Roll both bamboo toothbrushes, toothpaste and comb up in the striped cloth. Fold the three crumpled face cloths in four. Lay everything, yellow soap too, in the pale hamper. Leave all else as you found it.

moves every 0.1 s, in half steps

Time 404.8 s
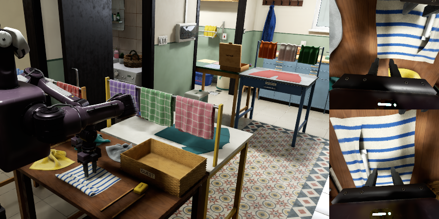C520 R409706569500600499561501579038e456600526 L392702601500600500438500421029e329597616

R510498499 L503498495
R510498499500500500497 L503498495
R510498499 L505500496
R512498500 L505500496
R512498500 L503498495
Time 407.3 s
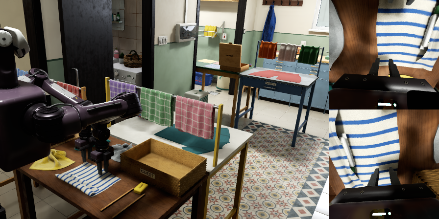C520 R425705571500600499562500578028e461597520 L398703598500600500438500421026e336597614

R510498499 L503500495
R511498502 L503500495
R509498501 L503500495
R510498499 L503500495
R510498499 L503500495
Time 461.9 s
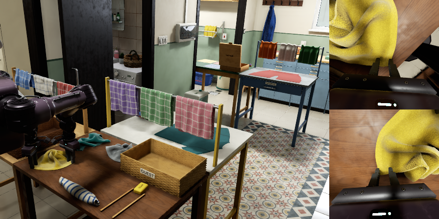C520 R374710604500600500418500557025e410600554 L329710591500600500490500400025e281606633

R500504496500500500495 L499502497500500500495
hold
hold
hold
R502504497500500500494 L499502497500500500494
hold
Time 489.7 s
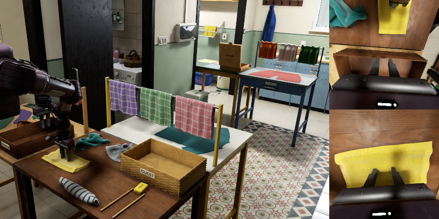C520 R367708607500600500419500558041e396595553 L330676642499600500439500421024e269565632

hold
hold
R502500497
R502504497
R500506496
R499506497
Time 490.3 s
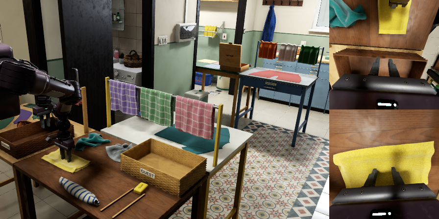C520 R367709607500600501419500558041e395595553 L330676642499600500439500421024e269565632

hold
R500504496
hold
hold
R500504496499500502494
hold
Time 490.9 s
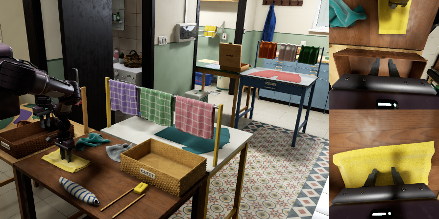C520 R367710607500600500419500558041e395596553 L330676642499600500439500421024e269565632

hold
hold
hold
hold
R500504496500500500495
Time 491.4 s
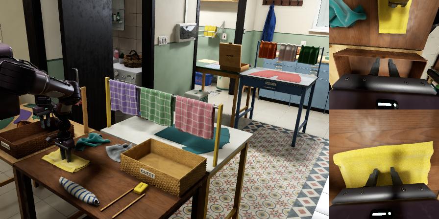C520 R367710607500600500419500558031e395596553 L330676642499600500439500421024e269565632

hold
hold
R500506496
R500506496500500500494
R500504496
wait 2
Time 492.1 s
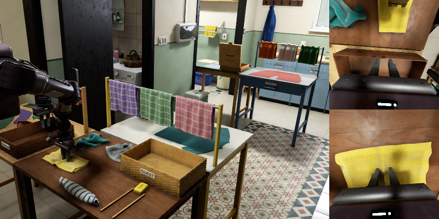C520 R367710607500600500419500558026e395596553 L330676642499600500439500421024e269565632

R500504496500500500494
hold
hold
hold
R500506496500500500494
hold
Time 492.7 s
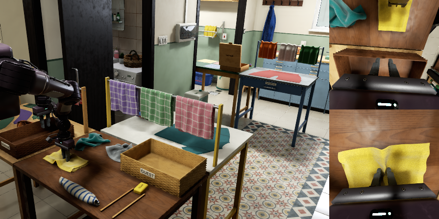C520 R367710607500600500419500558016e394596553 L330676642499600500439500421024e269565632

R500504496
hold
R500504496500500500494
hold
hold
hold
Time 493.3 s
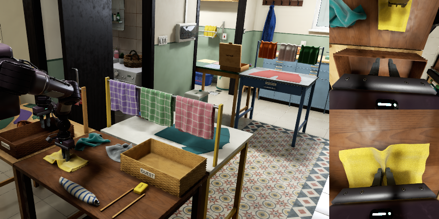C520 R367710607500600500418500558012e394596553 L330676642499600500439500421024e269565632

R500506496502500501495
hold
R500504496
hold
R500504496500500500495
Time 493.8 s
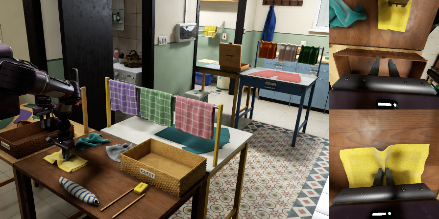C520 R367709607500600500418500558009e395596553 L330676642499600500439500421024e269565632

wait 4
R500506496
hold
hold
R500492496
R500486496
R500484496e506502497
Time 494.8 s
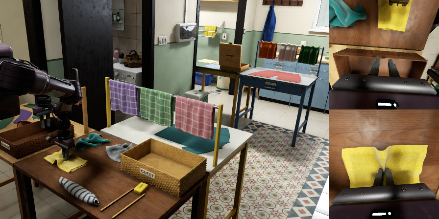C520 R367708607500600500418500558008e396595553 L330676642499600500439500421024e269565632

R499478495e509502496
R499468495e513492498
R502458497
R501456498 L499498497
R499456497
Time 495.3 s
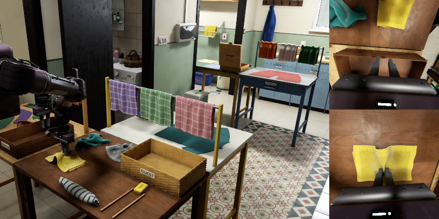C520 R367699607500600501418500558008e402592552 L330675642499600500439500421024e269565632

R499456497
R500456496
R500456496
R502458497
R506460494
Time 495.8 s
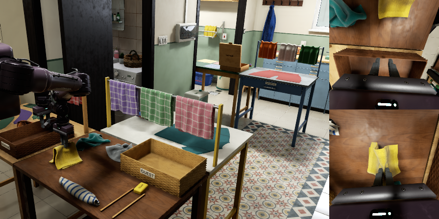C520 R367689607500600501418499558008e406586552 L330675642499600500439500421024e269565632

R507464492e512470503
R508466491
R509466489
R509466489
R509466492
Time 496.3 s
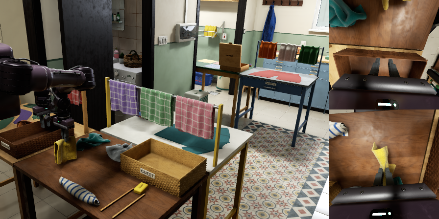C520 R369678605500600501418499558008e412579551 L330675642499600500439500421024e269565632

R506480494
hold
R499498497
hold
hold
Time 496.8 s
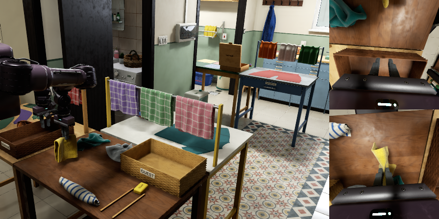C520 R370676605500600500418500558008e413578551 L330675642499600500439500421024e269565632

hold
hold
hold
hold
hold
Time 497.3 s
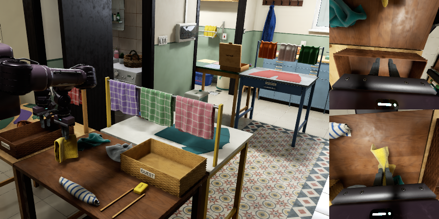C520 R370675605500600500418500558008e413578551 L330675642499600500439500421024e269565632

hold
R520498482500502500500
R541496466
R549494459500504500500
R549494459
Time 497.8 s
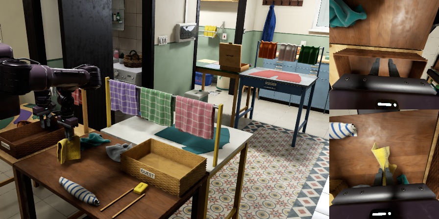C520 R377675599500600500419500559008e420577546 L330675642499600500439500421024e269565632

R547496463
R544496463498502499500
R545494462498504499500
R545494462500504500500
R546496460500504500500
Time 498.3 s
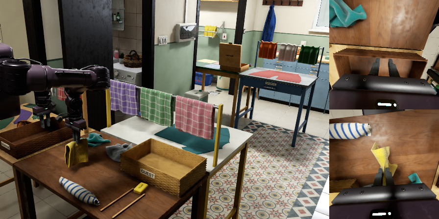C520 R390674589500600500421500561008e431575535 L330676642499600500439500421024e269565632

R549496459
R552496458
R554498455e530488453
R555500453e528486452
R554500455e526486451
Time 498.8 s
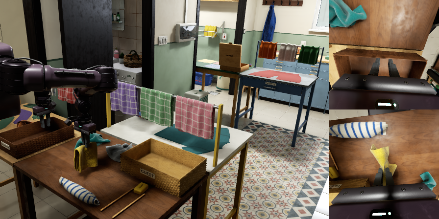C520 R404673578500600500421500561008e440572522 L330675642499600500439500421024e269565632

R555500453500502500500
R557498454
R557498454
R557498454
R555498453
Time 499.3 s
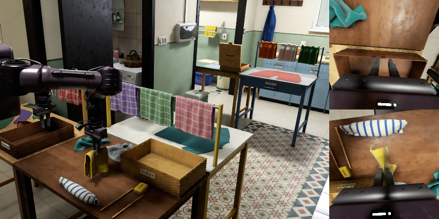C520 R420673566500600500421500562008e446569506 L330675642499600500439500421024e269565632

R554500455
R554500455
R554498455
R556498456
R553498457
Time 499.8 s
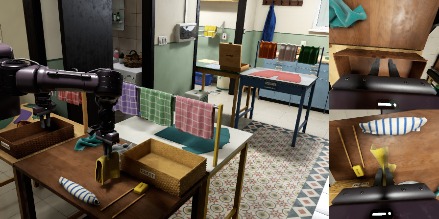C520 R434674555500600500421500562008e448568490 L330675642499600500439500421024e269565632

R542498464e500492472
R528500475e500490484
R523500481
R520498482
R521498480
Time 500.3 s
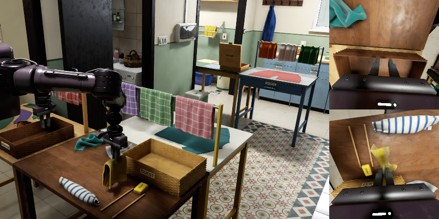C520 R445674547500600500421500562008e448566483 L330675642499600500439500421024e269565632

R520498482
R513498486
R503498495
hold
hold
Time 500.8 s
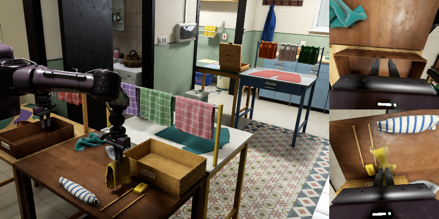C520 R448674544500600500421500562008e447566481 L330675642499600500439500421024e269565632

hold
hold
R496498500
hold
hold
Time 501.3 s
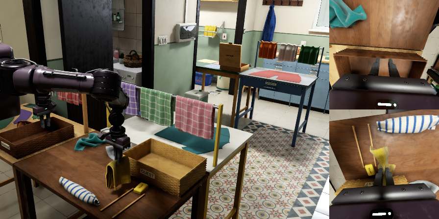C520 R447674545500600500421500562008e447566481 L330675642499600500439500421024e269565632

hold
hold
hold
hold
hold
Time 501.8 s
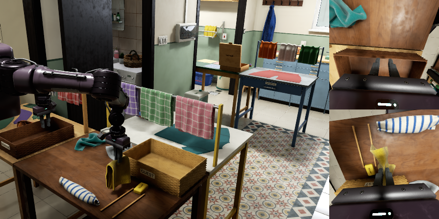C520 R447674545500600500421500562008e447566481 L330675642499600500439500421024e269565632

hold
hold
hold
hold
hold
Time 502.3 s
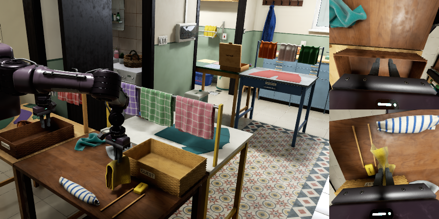C520 R447674545500600500421500562008e447566481 L330675642499600500439500421024e269565632

hold
hold
hold
hold
R495508501
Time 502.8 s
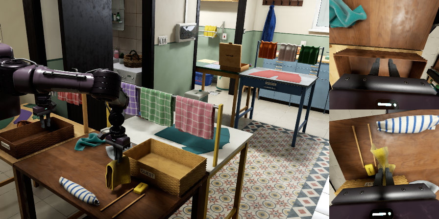C520 R447674545500600500421500562008e447566481 L330675642499600500439500421024e269565632

R491518504501500498500
R491520504
R493518505
R487518506498500496500
R483518509497500494500
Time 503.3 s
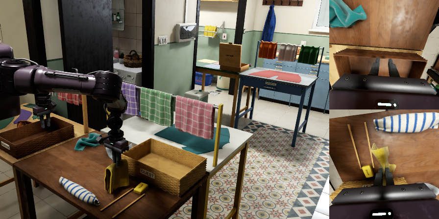C520 R445679546501600499421502561008e448568485 L330675642499600500439500421024e269565632

R484518512495500493500
R484518512495502493500
R482518511495502493500
R483520509493500492500
R483520509493500492500
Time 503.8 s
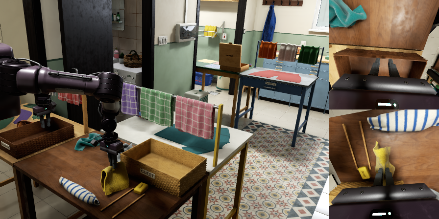C520 R441685550508599494422510561007e447572495 L330675642499600500439500421024e269565632

R481518512493500492500
R481520512492500491500
R481520512493500489500
R480520511493500489500
R481520510492500491500
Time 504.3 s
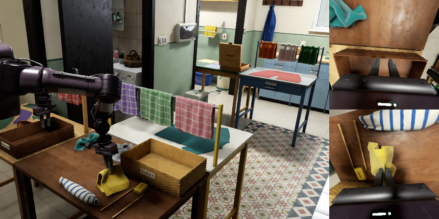C520 R436691554517598487423521560007e444577508 L330675642499600500439500421024e269565632

R482520511491500488500
R481520512491500488500
R481518512491500488500
R482518511491500488500
R481520512491500488500
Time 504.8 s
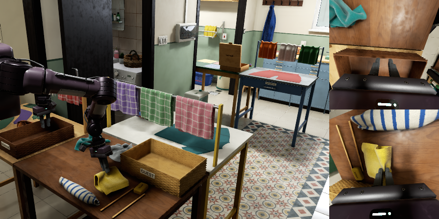C520 R431696557527594479426534558007e437583522 L330675642499600500439500421024e269565632

R481520512489500487500
R481520512488500484500
R479522513488500484500
R478522515488500484500
R478520515488500484500
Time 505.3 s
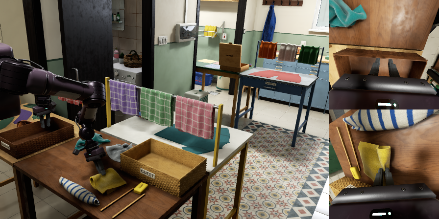C520 R426702561538587470431548554007e423592537 L330675642499600500439500421024e269565632

R479518513488500484500
R482514511489500487500
R483512509491498488500
R486510508491498488500
R491506504
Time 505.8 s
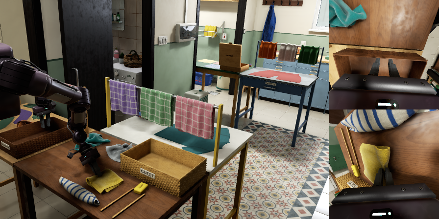C520 R420707566550577461439564547007e405601546 L330675642499600500439500421024e269565632

R496500500499500497500
hold
hold
R502500497
hold
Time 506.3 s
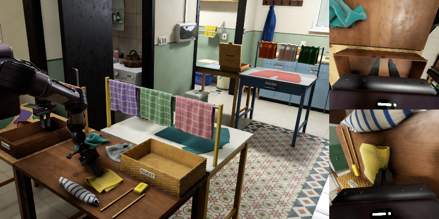C520 R420707566551577461440564547007e403602546 L330675642499600500439500421024e269565632

hold
hold
R504496493500500500506
R505492491500500500519
R507492492
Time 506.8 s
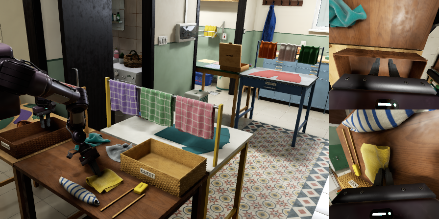C520 R420707566551577461439564547007e404601546 L330676642499600500439500421024e269565632

R507492492
hold
hold
hold
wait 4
R503498495
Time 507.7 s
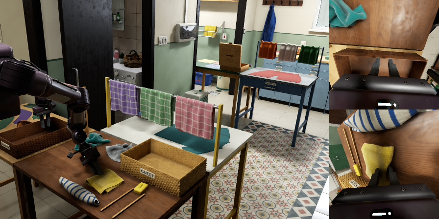C520 R421706565551576461440564547026e405601546 L330675642499600500439500421024e269565632

hold
hold
hold
R495490501e490488513
R487482506e485478521
